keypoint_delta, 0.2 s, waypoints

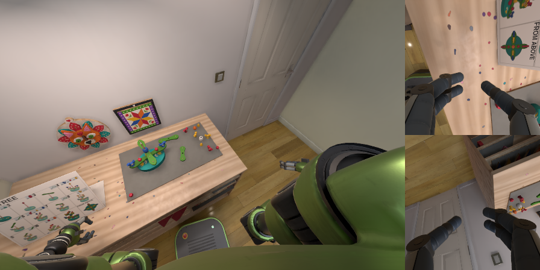R 502 754 355, -32 76 56, -94 -20 -26, 35, tips 0 -27 146, 12 25 147, -12 26 147. L -581 842 36, -6 97 25, -24 -26 94, 28, tips 0 23 146, 12 -23 147, -12 -23 147. Base. Camera 964, 0 80 60, 100 0 0

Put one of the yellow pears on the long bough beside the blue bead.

R500500500496499499505501501t500500500i500501500m500500500 L500500500499499504501501495t500500500i500500500m500500500 B500500562
